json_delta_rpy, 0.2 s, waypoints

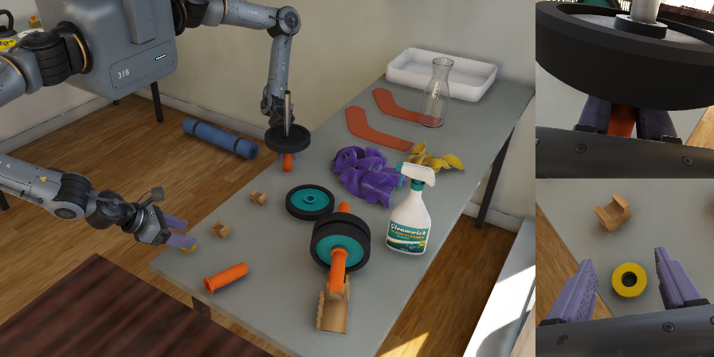R 422 -236 43, 39 66 -64, 86 -50 0, 60. L 449 169 61, 64 -77 0, -77 -64 0, 27. Base. Camera 1099 -796 826, -49 64 -59, 81 59 -3

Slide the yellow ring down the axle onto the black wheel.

{"right": {"position": {"x": 0.7, "y": 0.8, "z": -10.0}}, "left": {"position": {"x": 0.1, "y": 0.1, "z": 0.0}, "grip": 0.01}, "base": {"forward": 0.1, "left": 0.1, "turn_left": 0.0}}
